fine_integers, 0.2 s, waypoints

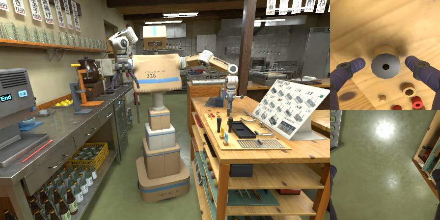R 489 -283 1140, 0 0 -100, 0 100 0, 126, tips 0 -74 146, 0 74 147. L 459 442 888, 0 0 -100, 74 -68 0, 53, tips 0 35 146, 0 -35 146. Base. Camera 1482 -296 1296, -93 23 -30, 25 97 -4
48933,-28319,113976,23,-31392,13,12610,0,-7440,14611,0,7365,14673,45864,44226,88769,-28751,-12618,25,5336,0,3533,14563,0,-3464,14619,0,0,0

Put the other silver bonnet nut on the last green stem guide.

48930,-28325,113982,18,-31383,8,12610,0,-7436,14613,0,7360,14675,45921,44212,88801,-28746,-12613,15,5363,0,3553,14566,0,-3497,14623,-6,2,1
